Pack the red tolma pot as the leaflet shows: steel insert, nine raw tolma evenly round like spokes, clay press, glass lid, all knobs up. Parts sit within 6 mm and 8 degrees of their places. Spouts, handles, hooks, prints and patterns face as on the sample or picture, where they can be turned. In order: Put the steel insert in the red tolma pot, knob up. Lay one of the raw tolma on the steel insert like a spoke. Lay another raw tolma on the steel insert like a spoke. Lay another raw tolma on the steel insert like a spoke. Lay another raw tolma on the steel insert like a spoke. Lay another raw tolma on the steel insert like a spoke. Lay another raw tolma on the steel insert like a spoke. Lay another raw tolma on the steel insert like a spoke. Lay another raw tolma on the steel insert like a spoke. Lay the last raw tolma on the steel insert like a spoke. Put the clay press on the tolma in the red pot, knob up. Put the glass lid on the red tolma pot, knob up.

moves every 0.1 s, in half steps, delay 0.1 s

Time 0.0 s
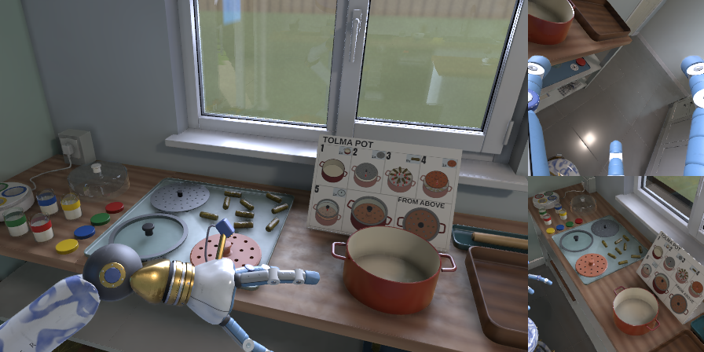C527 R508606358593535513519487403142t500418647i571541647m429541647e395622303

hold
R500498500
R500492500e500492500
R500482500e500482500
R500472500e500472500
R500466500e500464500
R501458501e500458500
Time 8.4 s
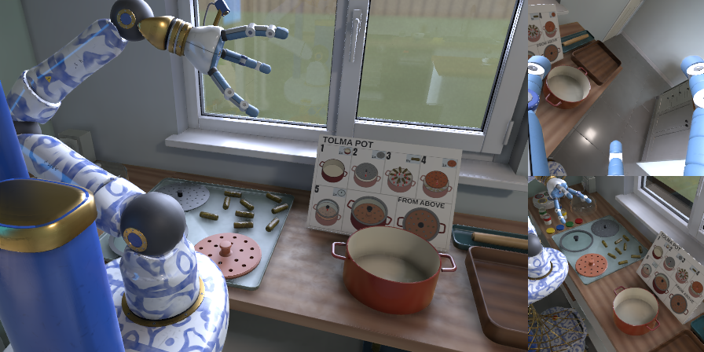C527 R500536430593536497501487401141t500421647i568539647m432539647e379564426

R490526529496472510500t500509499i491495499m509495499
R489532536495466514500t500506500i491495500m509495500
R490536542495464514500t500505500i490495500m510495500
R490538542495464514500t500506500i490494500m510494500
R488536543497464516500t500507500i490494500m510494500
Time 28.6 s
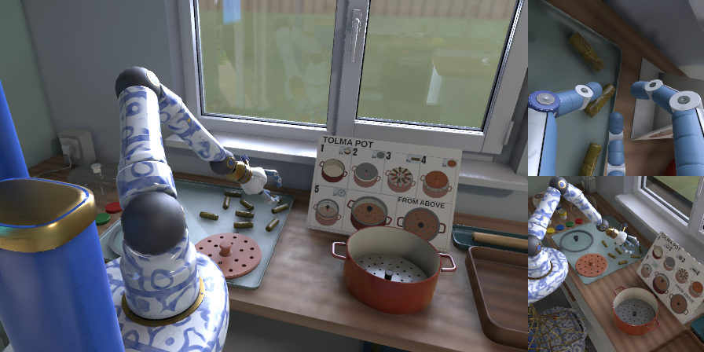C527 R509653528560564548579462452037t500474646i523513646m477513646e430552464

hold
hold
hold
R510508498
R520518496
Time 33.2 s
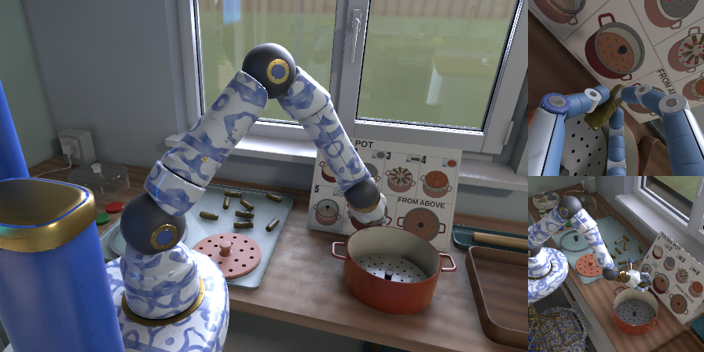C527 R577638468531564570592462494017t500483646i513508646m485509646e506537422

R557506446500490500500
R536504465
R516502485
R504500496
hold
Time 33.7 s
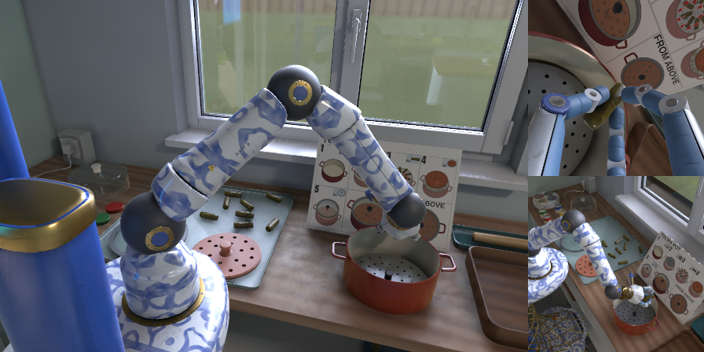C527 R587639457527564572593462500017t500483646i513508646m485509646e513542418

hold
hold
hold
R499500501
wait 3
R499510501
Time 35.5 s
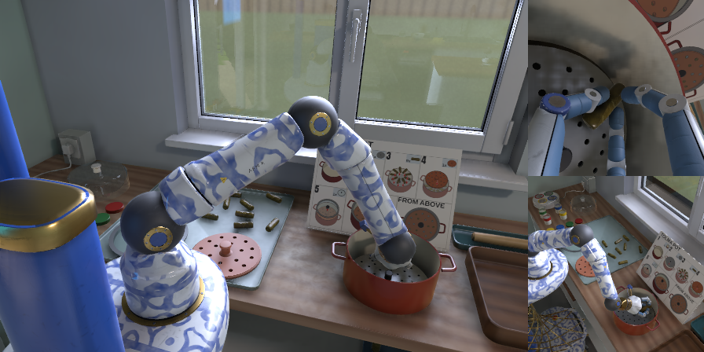C527 R586662457527564572592462500017t500483646i513508646m485509646e522556419

Rt500496500i505503501m497501501
Rt500494500i507504501m495502501
Rt500494500m495503500
hold
Rm498501500
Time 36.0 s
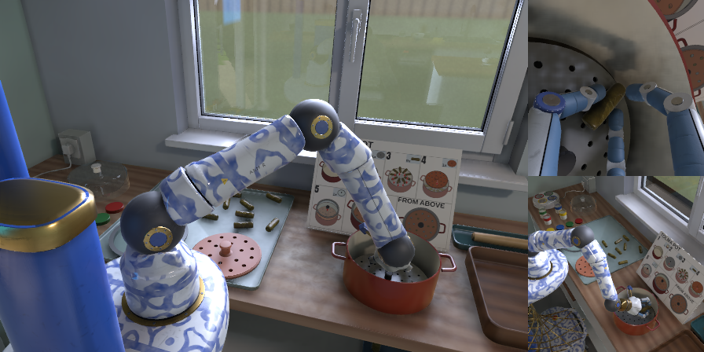C527 R586663457527564572592462499030t500477647i520511646m481511646e522557419

hold
hold
Rt500501500
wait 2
R500482500
R500460500t500497500i502502500m498501500
R500430500
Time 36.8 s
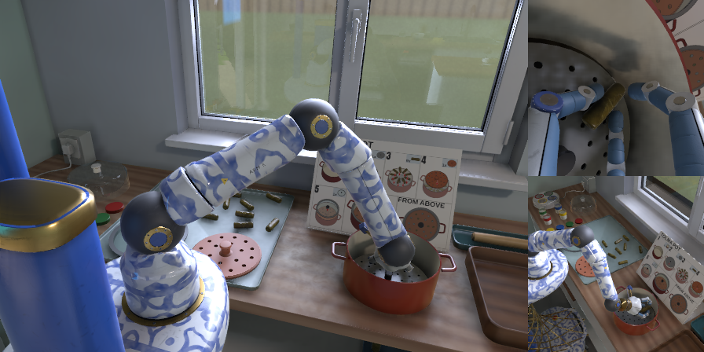C527 R586661457527564572592462499032t500476647i521512647m479512647e521554419

R497406503500498500500
R478400513500496500500
R458410526500494500500
R430442542500492500500
R412474553500492500500
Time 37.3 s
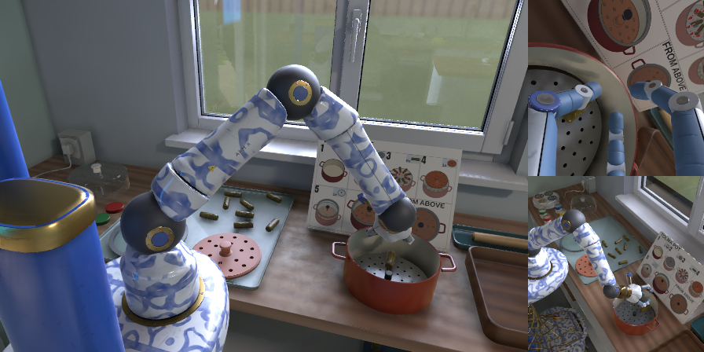C527 R580638461525564572592461502037t500473647i522513647m477513647e508537419

R404494559500492500500
R403502558499490501500
R403506558499490501500
R403508558500492500500
R403510558500492500500
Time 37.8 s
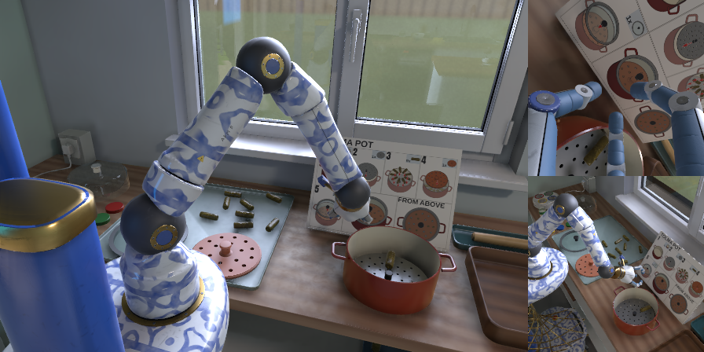C527 R555637476520564574592461509037t500473647i522513647m477513647e496529423

R401512556500490503500
R401516556500490503500
R404516556500492500500
R404516556500492500500e464500537
R403516558500490500500
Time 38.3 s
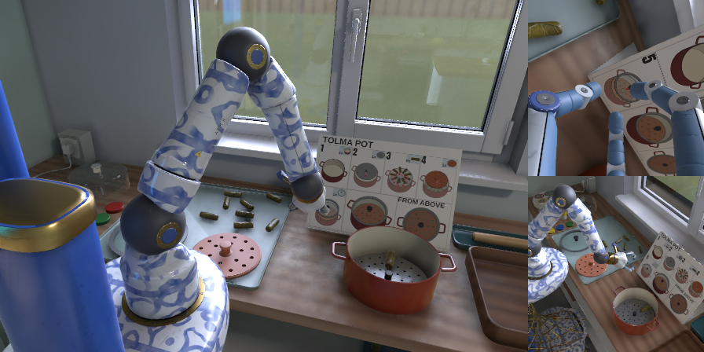C527 R529641492514564575591461515037t500473647i522513647m477513647e487527431

R403518558500490500500
R404518556500492500500
R404518556500492500500
R403518558499492501500
R403518558499492501500
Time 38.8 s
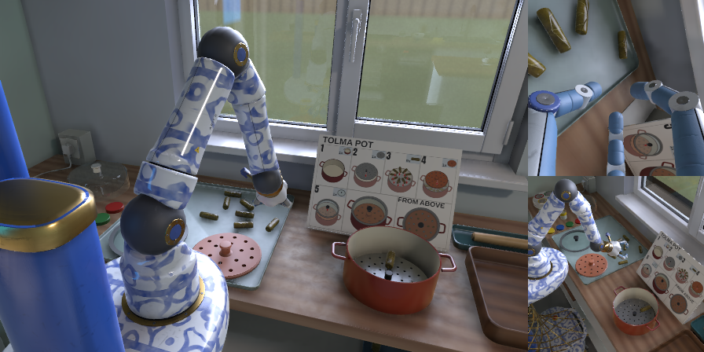C527 R506645506509564576589461522037t500473647i522513647m477513647e480529439

R404518556501492501500e451516542
R402518555501492501500e447518541
R404518556500492500500
R405516555500492500500
R411514552500492500500
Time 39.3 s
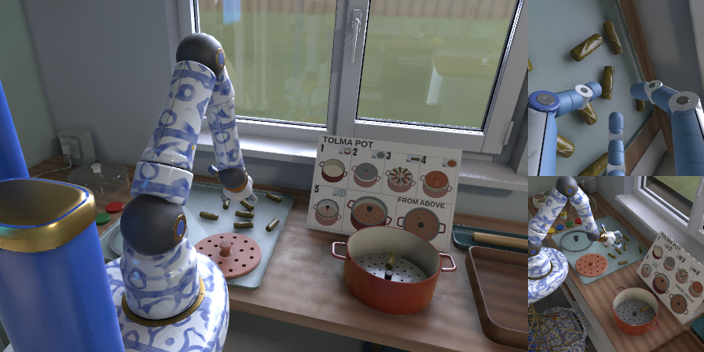C527 R477651522503565576588462529037t500473647i522513647m477513647e464534451

R430512539
R455508524
R478502513
hold
hold
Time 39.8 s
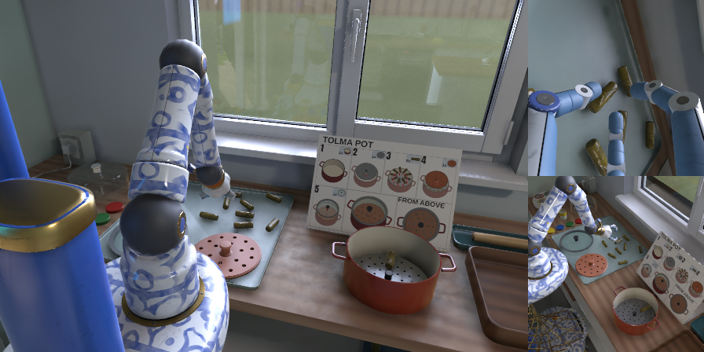C527 R464653530501565576587462532037t500473647i522513647m477513647e458536455

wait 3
R501500499
hold
R501500499
hold
hold
R508508510
R514518520
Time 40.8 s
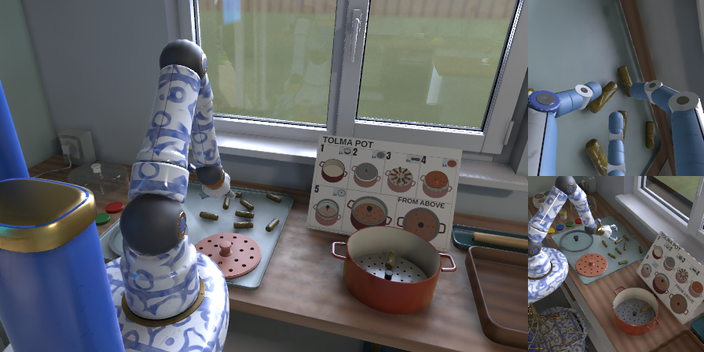C527 R464653530501564576587462532037t500473647i522513647m477513647e459537455

R519530530500502500500
R520536531
R515536522
R508532510
R500528503
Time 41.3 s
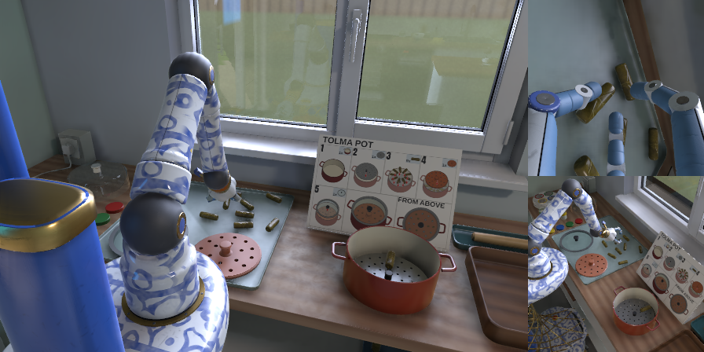C527 R469662537501565576587462531037t500473647i522513647m477513647e462545462

R499522501
R500514500
Re492504503
hold
Rt500503500i498498500m502499500
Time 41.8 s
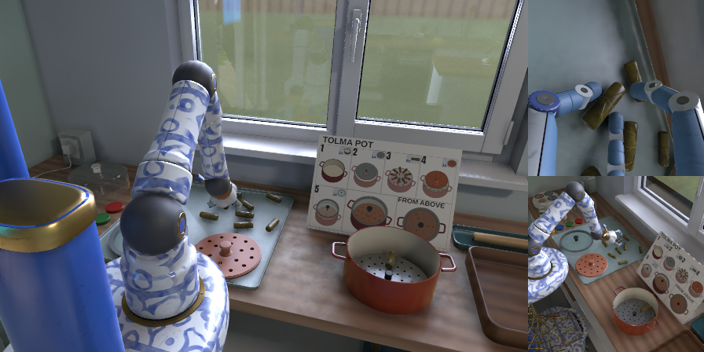C527 R469666537501564576587462531037t500473647i522513647m477513647e461548464

Rt500508500i493495500m507496500
Rt500502499i498498499m502499499
Rt500502499i497498499m504498499
Rt500504500i497498500m503498500
Rt500503501
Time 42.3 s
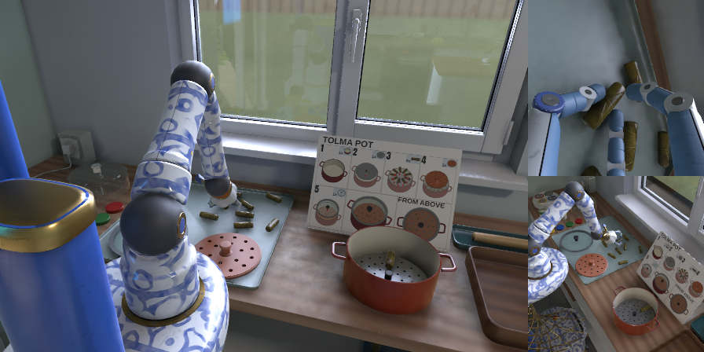C527 R469666537501564576587462531027t500478646i518510646m482511646e461548464

Rt500503501i497498501m503498501
Rt500501500i499500500m501499500
Rt500503499i497499499m503498499
Rt500503499i497498499m504498499
Rm503498499
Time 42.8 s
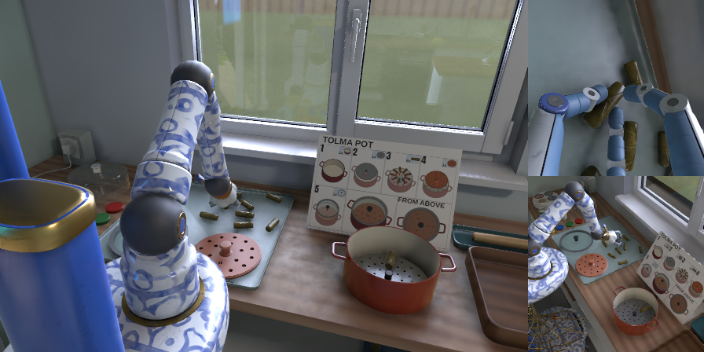C527 R469666537501564576587462531019t500482647i515509646m484509647e461548464

Ri498499499
Rt500502499
R500496500m502498499
R499482499
R501464496
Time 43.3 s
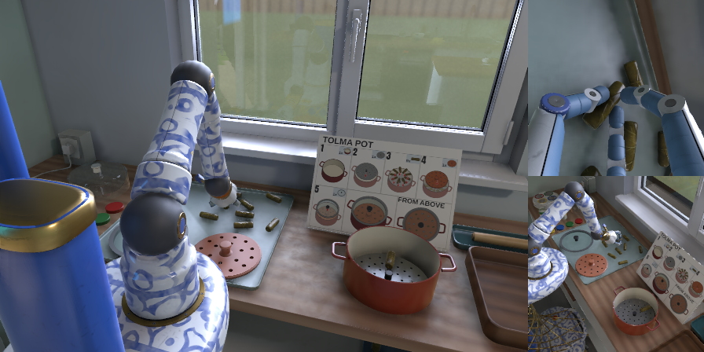C527 R469665537501565576587462531016t500483646i512507645m486509647e461547463

R512438487500504500500
R527420476500508500500
R552434458500518500500
R573458442500528500500
R584476436500534500500
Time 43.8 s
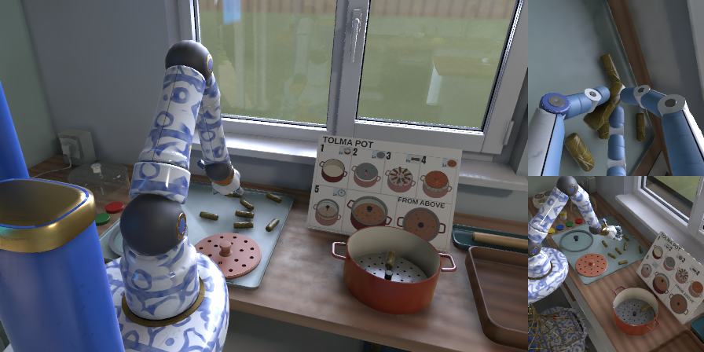C527 R477650530508564576590462522015t500483646i512507645m486509646e462533451

R587482433500538500500
R587486433500538500500
R588486434499538499500e498484482
R590486433499538499500e499484483
R587484433500538500500e502486483
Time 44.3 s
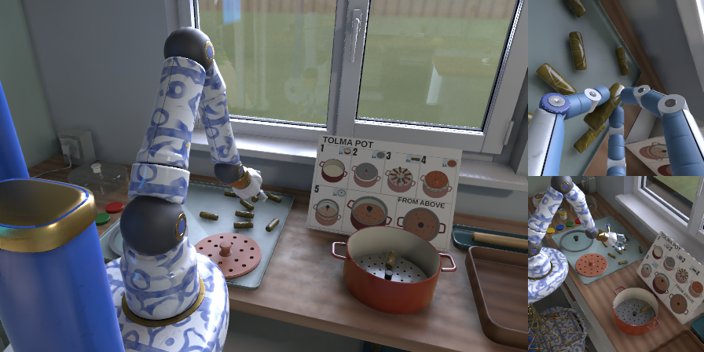C527 R500645512533564569592462492015t500483646i512507645m486509646e463528445

R588484434500538500500
R588484434499536499500
R588484434499536499500
R587484436499538499500
R587486436500538500500
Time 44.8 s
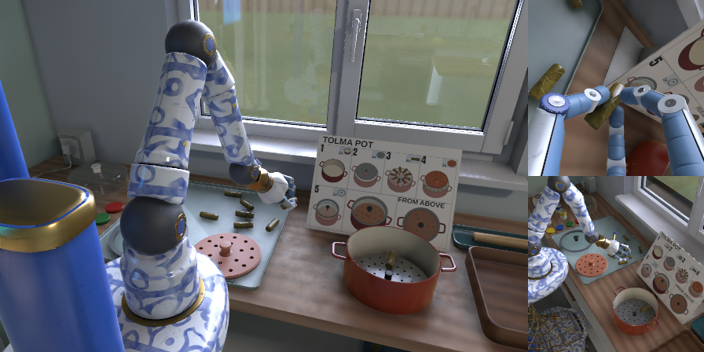C527 R522641496551565556586462465015t500483646i512507645m486509646e465525441

R587486436500538500500
R588488434499538499500
R587490436499536499500
R587494436500536500500
R590496436500538500500
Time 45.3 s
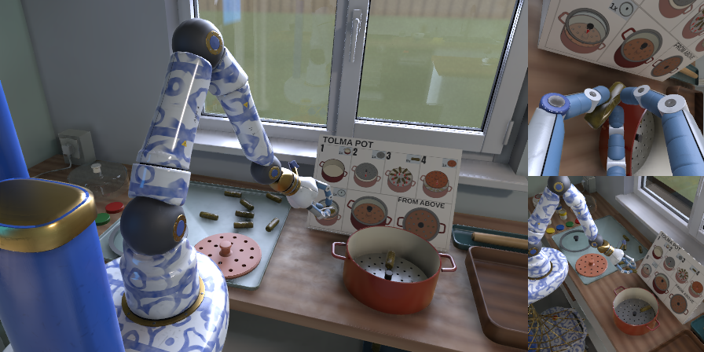C527 R548638476568565534567462436015t500483646i512507645m486509646e471526439

R590498436499538499500
R588500434499538499500e519528530
R588502434500536500500e520534534
R588504434501536499500e523540537
R590506436500538497500e526548540
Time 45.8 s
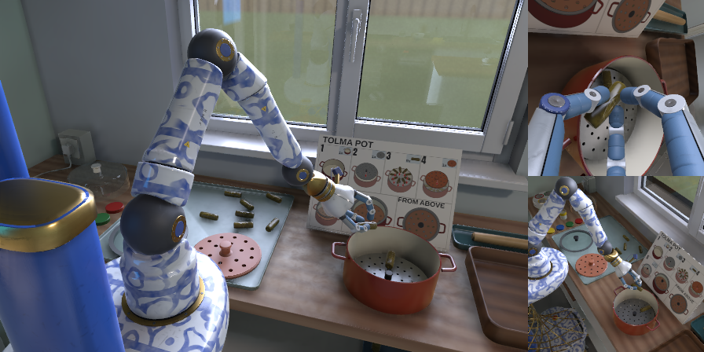C527 R572638458576565509542462418015t500483646i512507645m486508646e477533446

R590506436499536499500e529556542
R587506439500532500500e535556536
R579506442500524500500
R561506453499514499500
R541502469499506499500
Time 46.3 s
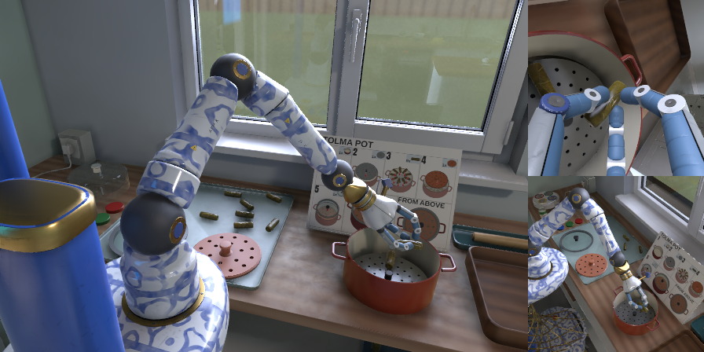C527 R594639440575565488518462409015t500483646i512507645m486508646e487545452

R519500485
hold
hold
hold
hold
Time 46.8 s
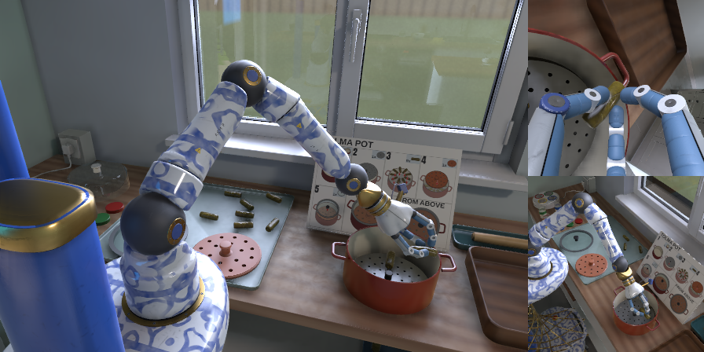C527 R598639438575564486516462409015t500483646i512507645m486508646e489546451

hold
R499500501
hold
hold
hold
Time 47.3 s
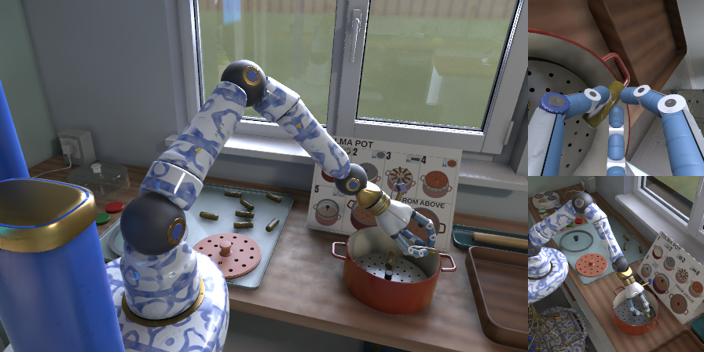C527 R597640438575564487517461409015t500483646i512507645m486508646e489546451

R500516500
R501536501
R503564503
R501582501
R500578500
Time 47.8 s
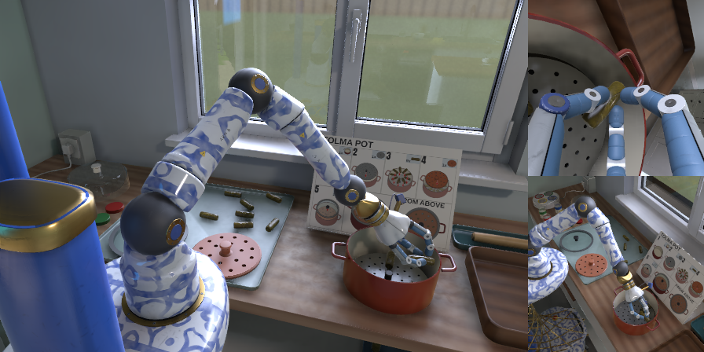C527 R598652438575564486516461409015t500483646i512507645m486508646e495553452

R499560501
R499542501
R500530500
R500514500t500499500i502501500m500500499
R499504499t500496500i506503501m496502500
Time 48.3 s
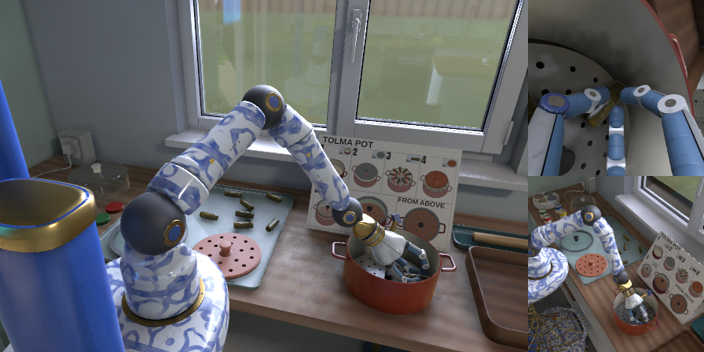C527 R598663438576564487517461409016t500483646i512507645m486509646e500559453

Rt500493500i508505501m493503500
Ri507504501m493503500
R500500500500502500500t500496501
hold
R500500500500500500500
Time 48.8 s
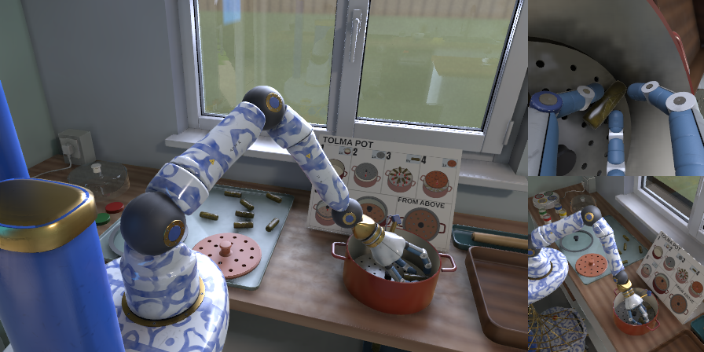C527 R598663438575564486516462409032t500476647i520512646m479512646e499560454

hold
hold
R500498500
hold
hold
R500484500
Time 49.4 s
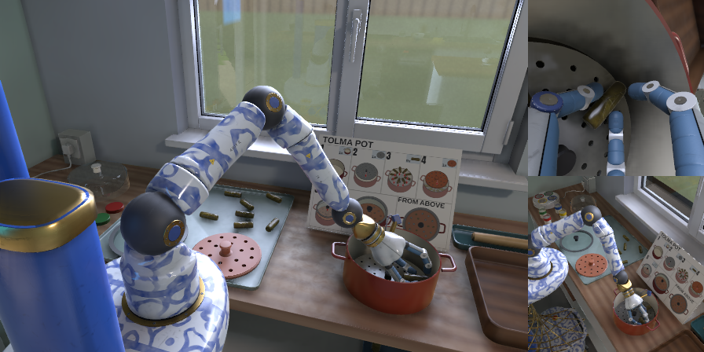C527 R598663438575564486516462409033t500475647i521512646m479512646e499559453

R500462500t500498499i502501500m498501500
R500430500
R497408503501500501500t500499500
R481400512500498506500
R460408526501496511500
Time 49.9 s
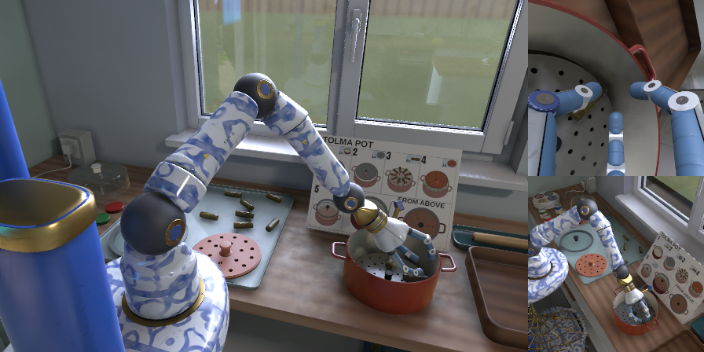C527 R597647439575565487517462409036t500474646i522513646m477513646e491547452

R434440543499496516500
R418472555501496517500
R410490562501496517500
R406498560501496517500
R404502562500496518500e422496518
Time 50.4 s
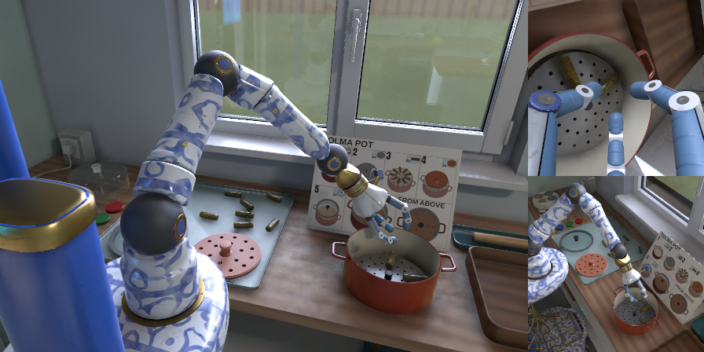C527 R578636451566575491526466409036t500474647i522513646m477513646e468541457

R404504562500496518500e427498512
R406506560500496518500e428500511
R404510562501496520500e434504508
R406512563501496520500
R408514560501496517500
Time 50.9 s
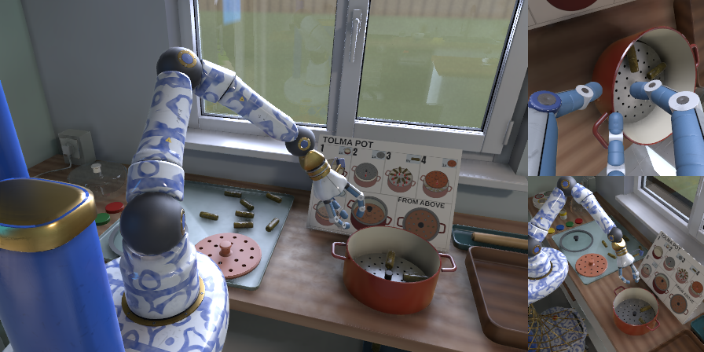C527 R552637468553585494534472410036t500474647i522513646m477513646e450541459

R406518560501494517500
R406520560502494518500
R408524560501494520500
R410526559501496520500
R410528559501496520500
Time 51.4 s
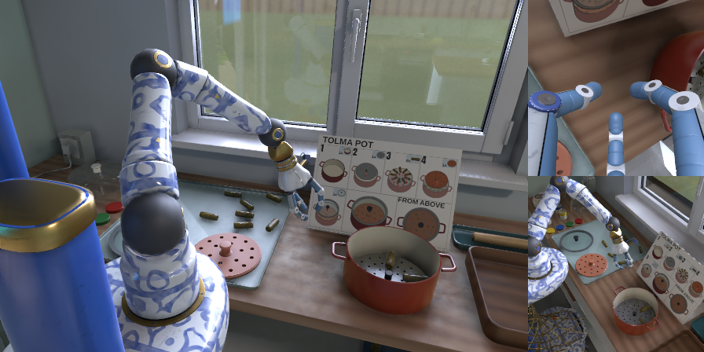C527 R527643484539592497542479412036t500474647i522513646m477513646e438542459

R410528559502496518500
R410528559502494518500
R410528556502494518500
R412528556501496517500
R418526553501496514500
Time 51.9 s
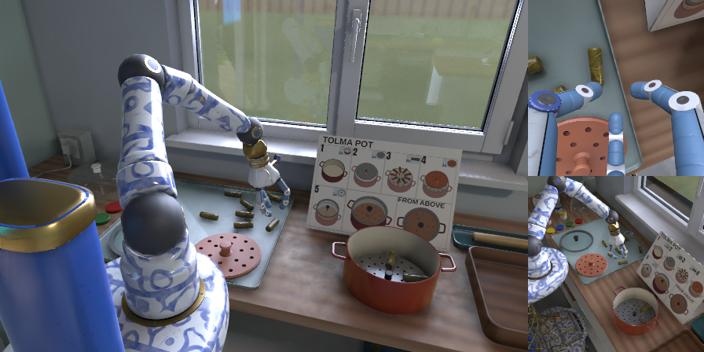C527 R503651499525597499548487413036t500474647i522513646m477513646e432546460

R436520542502498510500
R459512525
R481506512
hold
R500500500
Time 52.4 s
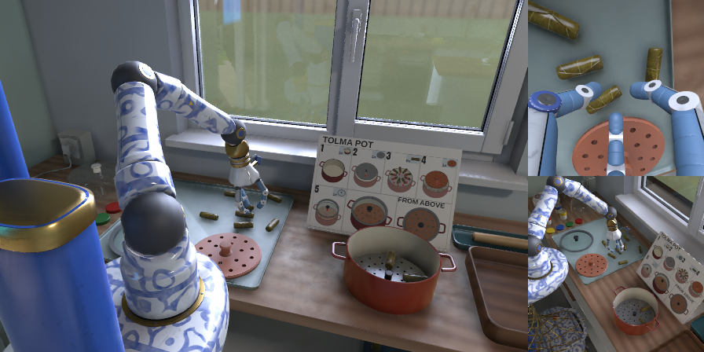C527 R491655507519598500550490414036t500474647i522513646m477513646e429548461

hold
R500500497
R500508492
R498518485500498500500
R497532479e496508504
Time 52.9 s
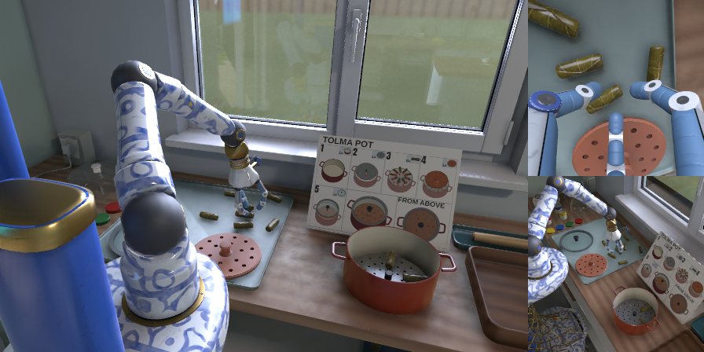C527 R491656506519598500550490414036t500474647i522513646m477513646e429548461

R496540478500498500500
R496538483500498500500
R500530492
R501524499
R500520500
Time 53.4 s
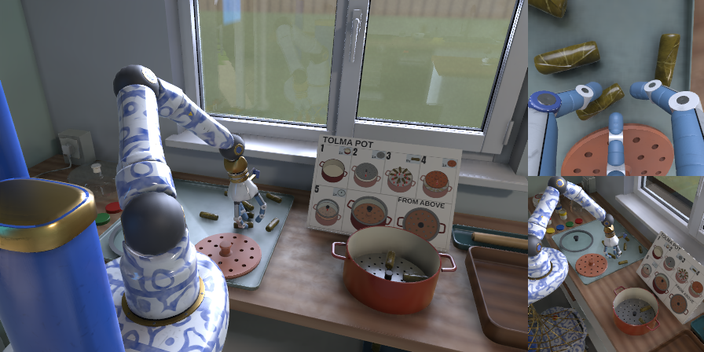C527 R490665502519598500551490415036t500474647i522513646m477513646e430551463

R500512500
hold
hold
Rt500503500i498499500m502499500
Rt500505500i493496500m506496500
Rt500505500i491495500m509495500
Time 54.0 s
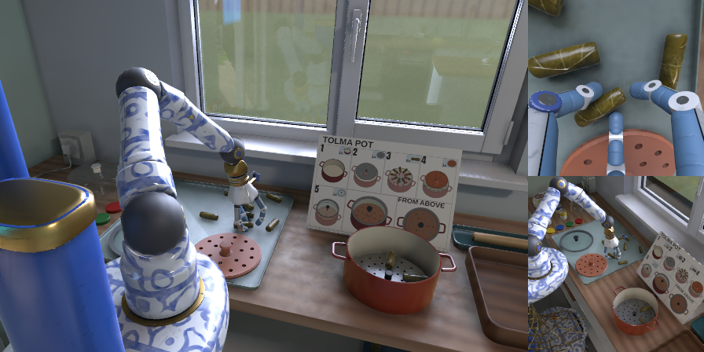C527 R490667502519598501551490415034t500476647i522513646m478513646e430552464

Rt500505500i496498500m505497500
Rt500505500i496498500m504498500
Rt500503499i497498499m502499499
Rt500503499i496498499m503498499
Ri496498499m504498499
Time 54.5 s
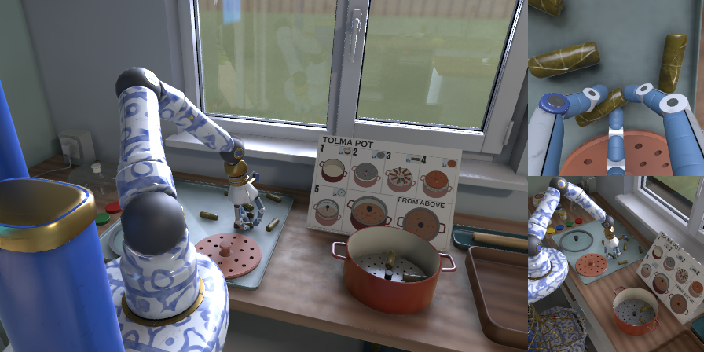C527 R490667502519598501551490415020t500482647i515509647m484509646e430552464

Ri497498499
Rm503498499
hold
R500498500t500503499
R500484500
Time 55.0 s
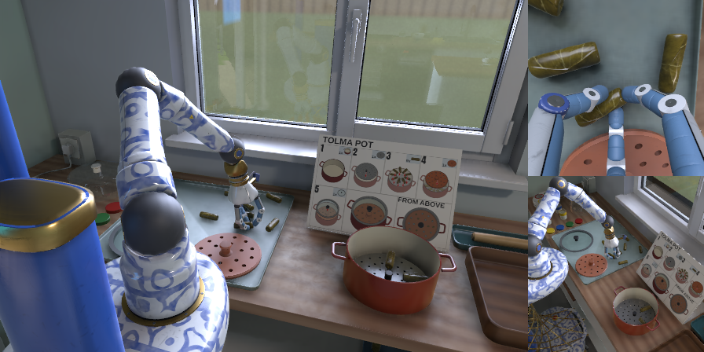C527 R490667502519598501551490415018t500482647i514508646m485509646e430552464

R501464499
R511436491
R526418480500498500500
R549428463500496500500
R571448445499496501500i497498499
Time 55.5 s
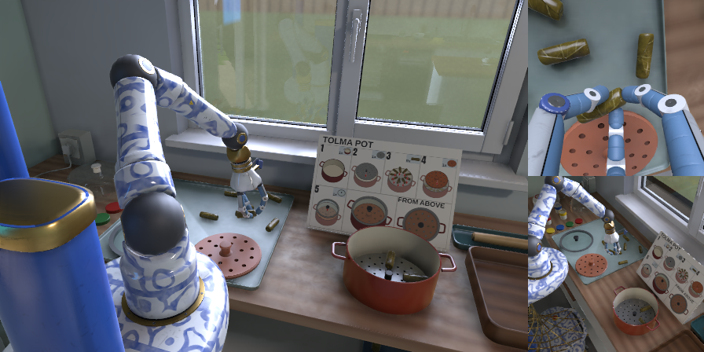C527 R495651498519598502553491416018t500483646i514508646m485509646e432542457

R583464435497496500500
R587470433499494499500
R586472434m503498499
R586472432500496500500
R586474432500494500500
